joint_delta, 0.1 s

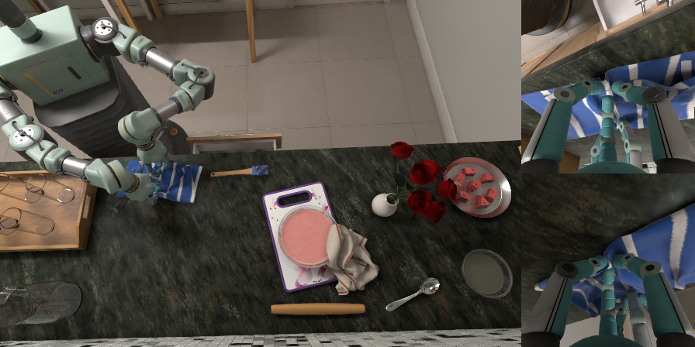R joints 95 -17 -96 33 -106 104 17, 575 140 926, -5 13 -99, -100 2 6, 8, tips 0 -11 147, 12 7 146, -11 6 147. L joints 78 42 -67 111 -143 126 95, 491 193 926, 12 -7 -99, 28 96 -3, 14, tips 0 15 146, 13 -8 146, -13 -8 147. Torso joints 305. Base. Camera 1020 394 1899, -34 11 -93, 41 91 -4

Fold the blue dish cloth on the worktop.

R496498500495500498498492t500505500i497498501m504498499 L496500499499499497499492t500496500i497502500m504503500 B500500500
